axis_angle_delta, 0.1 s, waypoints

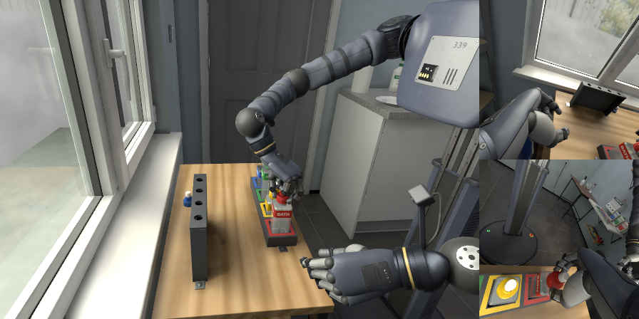R 485 -26 144, 0 -1 -100, -76 65 0, 27, tips 14 24 124, 24 67 125, 6 66 125, -10 40 60, -21 40 54. L 532 223 178, 16 -80 -57, -98 -19 0, 16, tips 15 -25 124, 15 -69 125, 6 -43 74, -10 -40 66, -22 -39 60. Camera 776 546 556, -25 -86 -44, -97 26 3

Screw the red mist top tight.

right position: 0.1 0.0 -0.2; rotation: 0.00 0.00 -1.00 46.7; gripper: 1.3; thumb: 0.3 2.0 -0.6; index: -0.1 -1.0 -0.3; middle: -0.1 -0.9 -0.4; ring: 0.0 0.1 -0.3; little: 0.0 0.1 -0.3
left position: 0.0 0.0 -0.1; rotation: -0.18 -0.07 -0.98 0.2; gripper: 1.5; thumb: 0.0 0.0 0.0; index: 0.0 0.1 0.0; middle: 0.0 0.0 0.0; ring: 0.0 0.0 0.0; little: 0.1 0.0 -0.1
